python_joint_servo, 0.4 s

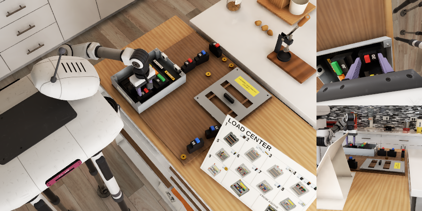R joints -86 105 53 139 52 100 28, 480 44 105, 0 0 -100, -100 0 0, 50. Torso joints 527. Base. Camera -8 -806 1476, 30 45 -84, 78 -62 -6
arm.servo_j([-1.506, 1.829, 0.925, 2.434, 0.904, 1.752, 0.496])
arm.gripper.move(0.050)
torso.move(0.527)
base.move(0.000, 0.000, 0.000)

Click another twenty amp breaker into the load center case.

arm.servo_j([-1.329, 1.895, 1.071, 2.161, 1.013, 1.769, 0.614])
arm.gripper.move(0.053)
torso.move(0.526)
